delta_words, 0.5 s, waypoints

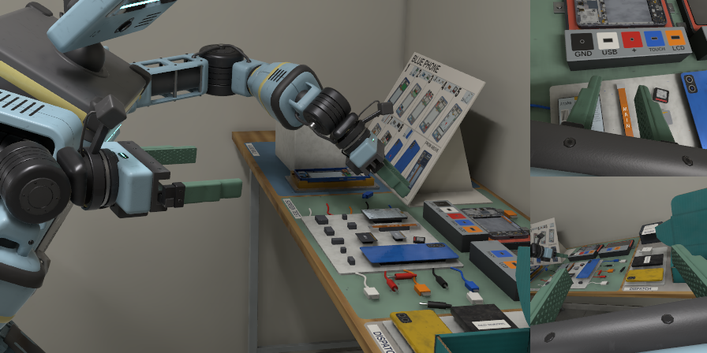R -63 288 997, 87 7 50, 49 8 -87, 110. L 274 499 1639, 72 69 -10, -14 0 -99, 38. Base. Camera 585, 0 28 96, 100 -1 0

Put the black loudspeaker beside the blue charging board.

R right 0 L right 21 down 35 near 81 tipnear 1 cw 3 tipright 3 B500500500
